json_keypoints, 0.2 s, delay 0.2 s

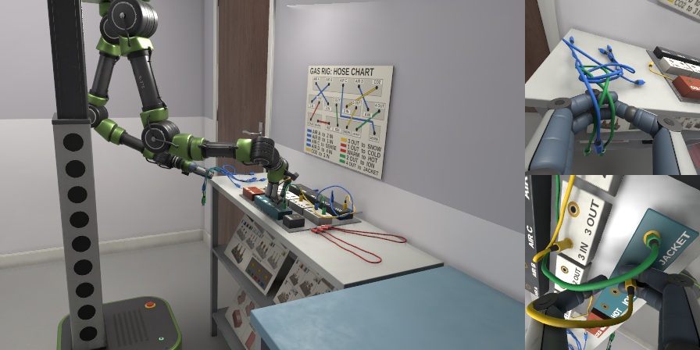R 539 -394 902, 24 19 -95, -83 -48 -30, 11, tips 0 -14 130, 12 15 132, -12 14 131. L 426 38 891, 90 -17 -40, -10 -98 19, 0, tips 0 4 129, 12 -2 131, -12 -3 130. Base. Camera -108 -1627 1334, 41 88 -24, 91 -41 3
{"right": {"points": [510.5, -416.0, 1016.0, 552.1, -386.3, 906.3, 526.2, -401.3, 896.9], "thumb": [0.0, -14.0, 129.6], "index": [11.5, 14.9, 131.8], "middle": [-11.5, 14.0, 131.3]}, "left": {"points": [318.0, 58.5, 938.9, 425.0, 28.5, 892.5, 427.0, 48.1, 888.7], "thumb": [0.0, 3.5, 129.0], "index": [11.5, -2.2, 130.7], "middle": [-11.5, -2.6, 130.5]}, "base": [0.0, 0.0, 0.000]}

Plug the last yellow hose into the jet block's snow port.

{"right": {"points": [516.5, -423.7, 1009.4, 554.0, -386.7, 900.5, 529.5, -400.3, 891.4], "thumb": [0.0, -14.6, 129.6], "index": [11.5, 13.3, 130.8], "middle": [-11.5, 10.6, 130.1]}, "left": {"points": [318.7, 58.3, 938.8, 425.6, 28.4, 892.3, 427.6, 47.9, 888.5], "thumb": [0.0, -2.7, 124.9], "index": [11.5, 3.3, 127.3], "middle": [-11.5, 2.7, 127.9]}}
